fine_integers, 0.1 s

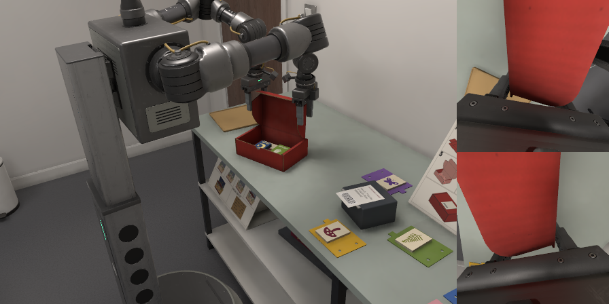R 586 -58 163, 0 0 -100, 89 45 0, 66. L 515 154 163, 0 0 -100, -99 -16 0, 66. Base. Camera -273 -1158 809, 39 78 -48, 87 -48 -8
58555,-5822,16338,16448,26743,-62,6563,51524,15375,16304,-23957,20313,71,6569,0,0,0

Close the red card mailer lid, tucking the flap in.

58430,-5450,16384,16194,26911,-69,6557,51610,15029,16326,-23768,20558,3,6568,-4,0,2
